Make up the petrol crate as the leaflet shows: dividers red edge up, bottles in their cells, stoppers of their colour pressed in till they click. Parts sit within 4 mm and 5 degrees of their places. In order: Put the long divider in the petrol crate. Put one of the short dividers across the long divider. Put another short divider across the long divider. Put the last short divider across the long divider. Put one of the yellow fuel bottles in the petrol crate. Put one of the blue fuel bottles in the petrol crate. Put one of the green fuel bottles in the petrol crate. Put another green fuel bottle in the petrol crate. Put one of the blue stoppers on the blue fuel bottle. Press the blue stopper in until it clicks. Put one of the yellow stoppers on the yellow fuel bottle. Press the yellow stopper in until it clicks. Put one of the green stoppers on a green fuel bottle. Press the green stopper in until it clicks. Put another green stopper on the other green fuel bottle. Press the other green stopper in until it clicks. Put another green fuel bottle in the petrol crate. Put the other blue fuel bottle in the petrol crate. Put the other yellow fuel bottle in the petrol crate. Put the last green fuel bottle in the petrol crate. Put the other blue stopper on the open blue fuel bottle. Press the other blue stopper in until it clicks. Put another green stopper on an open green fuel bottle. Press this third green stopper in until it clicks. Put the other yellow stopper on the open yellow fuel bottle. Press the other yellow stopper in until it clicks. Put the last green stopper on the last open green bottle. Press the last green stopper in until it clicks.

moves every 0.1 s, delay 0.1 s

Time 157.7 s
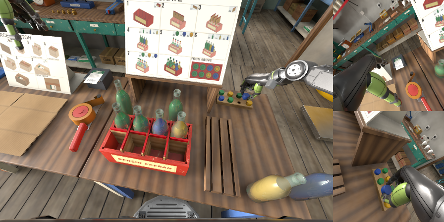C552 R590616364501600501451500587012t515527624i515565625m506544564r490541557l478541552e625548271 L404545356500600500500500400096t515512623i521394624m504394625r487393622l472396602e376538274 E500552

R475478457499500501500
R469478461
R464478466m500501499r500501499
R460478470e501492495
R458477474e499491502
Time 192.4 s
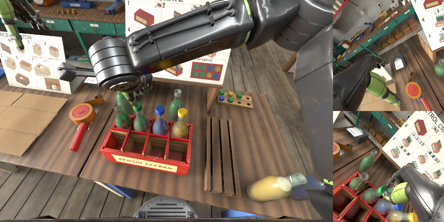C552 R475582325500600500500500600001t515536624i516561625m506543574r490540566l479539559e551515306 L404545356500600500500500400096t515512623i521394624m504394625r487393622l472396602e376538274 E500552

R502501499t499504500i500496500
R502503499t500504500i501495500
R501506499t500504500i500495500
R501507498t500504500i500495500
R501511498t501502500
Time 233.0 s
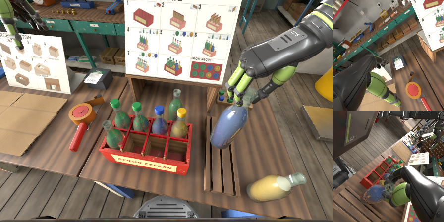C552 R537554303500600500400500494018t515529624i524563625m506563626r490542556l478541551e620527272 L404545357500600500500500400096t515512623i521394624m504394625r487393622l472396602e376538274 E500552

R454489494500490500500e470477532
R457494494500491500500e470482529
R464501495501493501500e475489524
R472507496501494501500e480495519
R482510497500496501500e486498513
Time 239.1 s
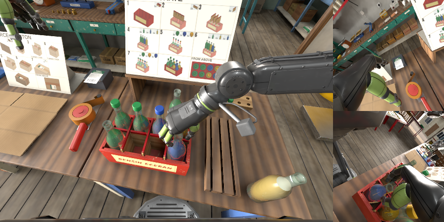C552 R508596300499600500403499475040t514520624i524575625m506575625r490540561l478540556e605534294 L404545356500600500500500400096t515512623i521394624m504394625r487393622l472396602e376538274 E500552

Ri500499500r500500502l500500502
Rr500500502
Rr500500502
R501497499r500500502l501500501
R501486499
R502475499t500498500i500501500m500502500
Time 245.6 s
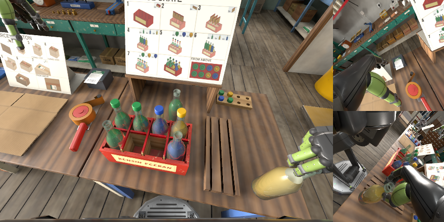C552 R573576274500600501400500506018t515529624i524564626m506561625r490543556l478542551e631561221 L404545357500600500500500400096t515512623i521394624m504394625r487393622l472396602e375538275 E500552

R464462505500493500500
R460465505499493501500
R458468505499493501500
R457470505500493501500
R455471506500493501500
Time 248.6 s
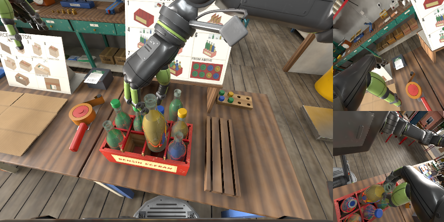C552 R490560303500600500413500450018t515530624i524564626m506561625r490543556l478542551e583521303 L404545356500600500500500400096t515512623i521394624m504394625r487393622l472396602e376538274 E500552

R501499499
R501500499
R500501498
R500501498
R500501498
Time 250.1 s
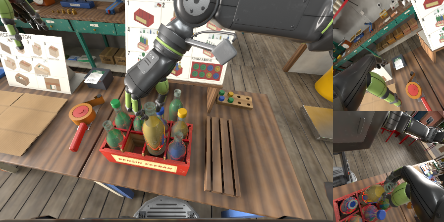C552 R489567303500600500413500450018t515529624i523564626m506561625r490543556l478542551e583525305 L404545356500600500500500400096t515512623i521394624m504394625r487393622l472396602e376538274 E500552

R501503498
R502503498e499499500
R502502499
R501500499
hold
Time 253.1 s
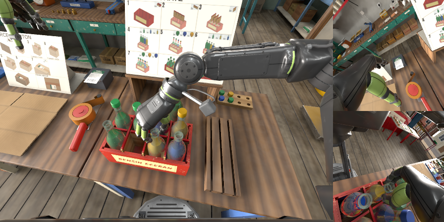C552 R490596303499600500413499450030t515524624i523570626m506567625r490543556l478541552e584538308 L404545356500600500500500400096t515512623i521394624m504394625r487393622l472396602e376538274 E500552

Rm501506500r500498507l501498506
Rr500500504
Ri500499500r500500502l500500503
Rr500500502l500500502
Rl500500502
Rr500500502
Rr500500502
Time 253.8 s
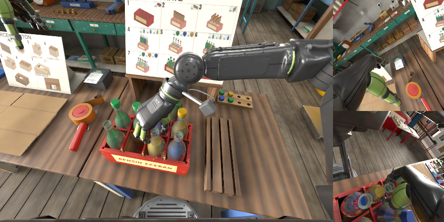C552 R490596303499600500413499450039t515520624i523573626m507573625r490541565l478539559e584538308 L404545356500600500500500400096t515512623i521394624m504394625r487393622l472396602e376538274 E500552

hold
R501497499r500499501
R501486499
R502474500t500499500i500502500m500502500
R503465503e502484496
R505461508500501500500e502482495
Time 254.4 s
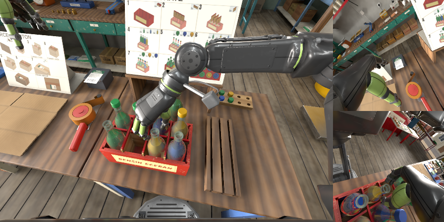C552 R490586304499600500413499450040t515519624i523574626m507575625r490540566l478539559e585534307 L404545356500600500500500400096t515512623i521394624m504394625r487393622l472396602e376538274 E500552

R511467521500502500500t500499500
R517477533500503500500
R521488542500504500500
R522496546500504499500e502504500
R523502547500504499500e499506502
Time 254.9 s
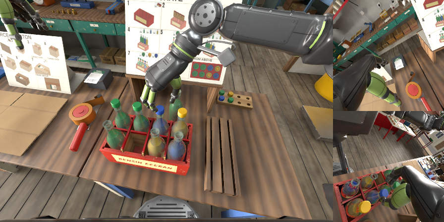C552 R499576323499600499410499456042t515519624i523575626m507575625r490540566l478539559e588533305 L404545356500600500500500400096t515512623i521394624m504394625r487393622l472396602e376538274 E500552

R522506546501504499500e496508504
R521510545501504499500e494510505
R519513541500504499500e491511506
R515516529e492510505
R509516516
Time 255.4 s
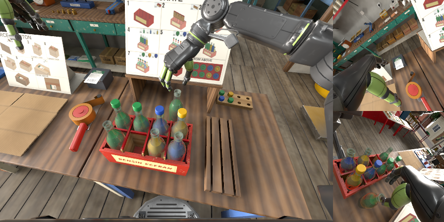C552 R509582346499600499408499462042t515518624i523575626m507575625r490540566l479539559e585538307 L404545356500600500500500400096t515512623i521394624m504394625r487393622l472396602e376538274 E500552

R505509506
R502502501
hold
hold
R500508498501501500500
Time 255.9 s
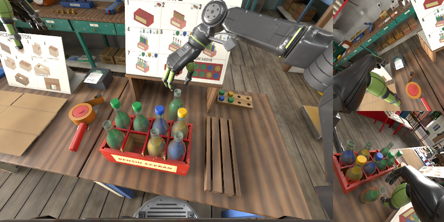C552 R510584348500600499408500462042t515518624i523575626m507575625r490540566l478539559e584539308 L404545356500600500500500400096t515512623i521394624m504394625r487393622l472396602e376538274 E500552

R499517498t500504500i500496500m500495500
R500521499t501507499i500496499m500497499
R501521499501500500500t500504500i500495500m500496500
R501519499t500504500i500495500m500496500
R501515498i500496500
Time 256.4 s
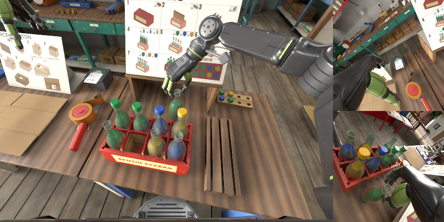C552 R509595348500600501407500462031t515524624i523569626m507570625r490540566l478539559e585545308 L404545356500600500500500400096t515512623i521394624m504394625r487393622l472396602e376538274 E500552

R501508498t500503500i500494500m500496500
Rt500504500i500495500m500496500e498498501
R501499499i500497500m500496500
Rt500504500i500501499m500496500
Rt500499500m500495500
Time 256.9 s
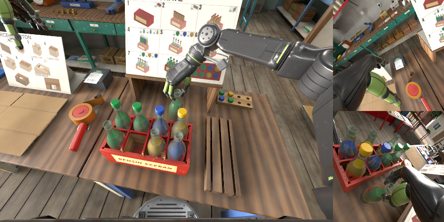C552 R509598348500600501407500462023t515528624i524565626m507565625r490540566l478539559e585545308 L404545356500600500500500400096t515512623i521394624m504394625r487393622l472396602e376538274 E500552

Rt500508498i499493499m500497499r500500499
Rt501516495i499489498m499494497r500500497l500500497
Rt501512497i499492499m499496498l501500497
Rt501513497i499493498m499495498r500500497
Rt502515495i499491497m500494497r500500497l501501498
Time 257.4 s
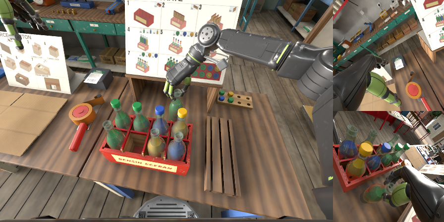C552 R509598348500600501407500462020t515529624i524564626m506564625r490540562l479540556e585545308 L404545356500600500500500400096t515512623i521394624m504394625r487393622l472396602e376538274 E500552

R501498499t502516495m500493497l500500498
R501494499t502517495i498490497m500492497r500500497l500500498
R501489499r500500497l500500498
R500479499t502520494i498488497m500491497l500501498
R500470498t502522493i498487496m500490496r500501498l500501498
R500459498500499500500t502524491i498486495m500488495l500501498
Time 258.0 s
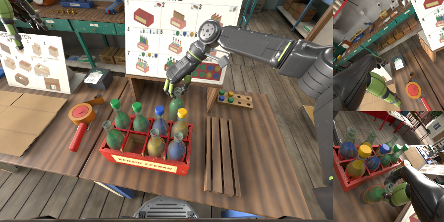C552 R509593348500600501407500462019t515530624i524563626m506564625r490540558l479540553e585542307 L404545356500600500500500400096t515512623i521394624m504394625r487393622l472396602e376538273 E500552

R501452498500498500500r500501499e492477500
R501447499500498500500r499501499l500501499e490476500
R501445499500497500500t503524491m499489495e487476500
R500444498500497500500e485475499
R499444497500497500500r500501499e483476498
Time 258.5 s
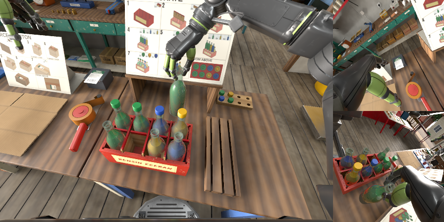C552 R509567348500600501409500458018t515530624i524563626m507564625r490541557l478542551e581530307 L404545356500600500500500400096t515512623i521394624m504394625r487393622l472396602e376538273 E500552

R497445494500497500500e480476498
R494447491500497500500e479476497
R490449486500497500500e478476496
R486454482500497500500e478477495
R481460476500497500500e479480495
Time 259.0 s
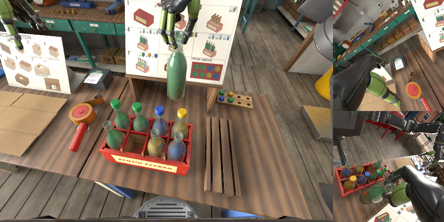C552 R505540343500600501412500453018t515530624i524563626m506564625r490542556l478542551e571517305 L404545356500600500500500400096t515512623i521394624m504394625r487393622l472396602e376538273 E500552

R476464471500497500500e481482494
R472471466500497500500e483484494
R470477463500497500500e484485494
R468484462500497500500e484488494
R468490462499497501500e485492496
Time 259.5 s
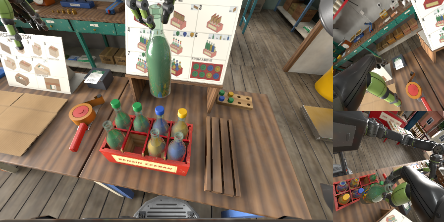C552 R490525327500600501415501448018t515530624i524563626m506564625r490542556l478542551e563508302 L404545356500600500500500400096t515512623i521394624m504394625r487393622l472396602e376538274 E500552

R469498464499497501500e486501501
R472504467500498500500e487505504
R478513473500498500500e491506504
R484522478500497501500e497508505
R490532485500497501500e501514508
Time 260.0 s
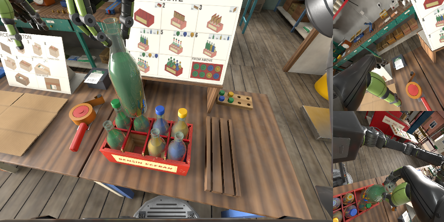C552 R475529310501600500417501444018t515530624i524563626m506563625r490542556l478542551e558510303 L404545356500600500500500400096t515512623i521394624m504394625r487393622l472396602e377538274 E500552

R495537491500498501500e505517509
R499541496500498500500e505520510
R501541498500498500500e505521510
R501535498e504518508
R501527498500499501500i497485495r500501500e503514505
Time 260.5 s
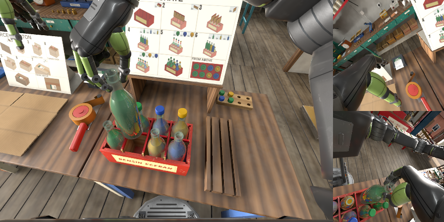C552 R472551307501600500420501441018t516530624i524563626m506563625r490542556l478542551e562520308 L404545356500600500500500400096t515512623i521394624m504394625r487393622l472396602e376538274 E500552

R501517498e502509503
R501510498500499500500e498507503
Re498504502
hold
R502497498
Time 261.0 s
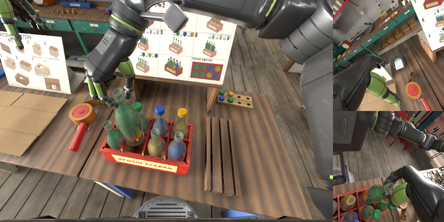C552 R472559307500600500420500439018t516530624i523563626m506563625r490543556l478542551e562523309 L404545356500600500500500400096t515512623i521394624m504394625r487393622l472396602e376538274 E500552

hold
hold
R501499498
R501501498
R501502497t502523492
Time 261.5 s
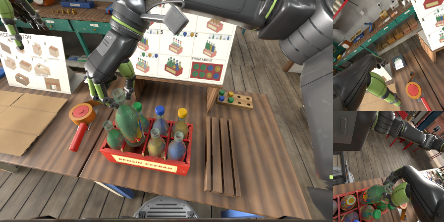C552 R472560306500600500420500439018t516530624i523563626m506563625r490543556l478542551e562524310 L404545356500600500500500400096t515512623i521394624m504394625r487393622l472396602e376538274 E500552

R501502497
R501501497
R501501497
R501502498e499500500
R501503498e499500500
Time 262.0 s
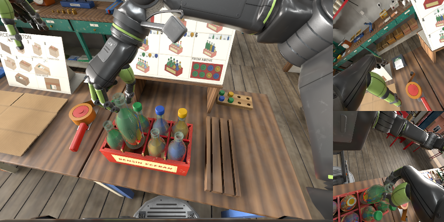C552 R472563306500600500420500439018t515530624i523563626m506563625r490543556l478542551e563525310 L404545356500600500500500400096t515512623i521394624m504394625r487393622l472396602e376538274 E500552

R501503498e499501500
R501502498
R501502499
R502503499
R502503499
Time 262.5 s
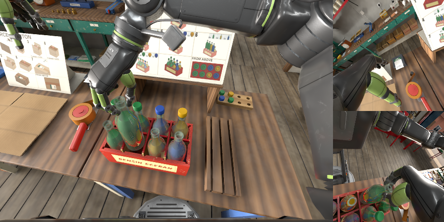C552 R472566306500600500420500439018t515530624i523563626m506563625r490543556l478542551e563526310 L404545356500600500500500400096t515512623i521394624m504394625r487393622l472396602e376538274 E500552

R501502499
R501503498
R501503498
R501502499
R501502498
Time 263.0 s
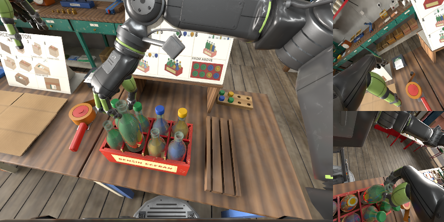C552 R472569306500600500420500440018t515530624i523563626m506563625r490543556l478542551e563527311 L404545356500600500500500400096t515512623i521394624m504394625r487393622l472396602e376538274 E500552

hold
R502498499
hold
hold
R501507498
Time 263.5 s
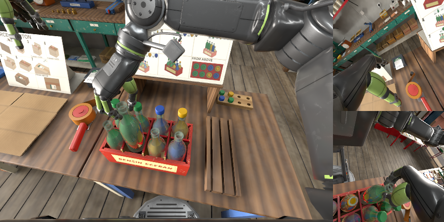C552 R472570306500600500420500439018t515530624i523563626m506563625r490543556l478542551e563528311 L404545356500600500500500400096t515512623i521394624m504394625r487393622l472396602e376538274 E500552

R501519498t501523492i498484494e501510503
R502529499500500501500e501514504
R502532499e502517504
R502533499e500519504
R502529498499500501500e500517503
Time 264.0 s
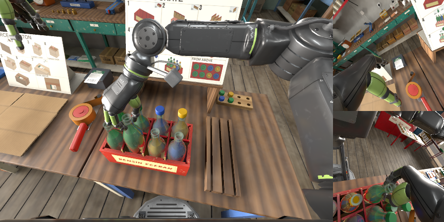C552 R472586306500600500420500440018t515530624i524563625m506563625r490543556l478542551e564536313 L404545356500600500500500400096t515512623i521394624m504394625r487393622l472396602e376538274 E500552

R502521498e499513502
R501514499e498511502
R501510499e499506501
R501509498t502518494i498489496m500492497
R501505498t500506499i499496499m500497499
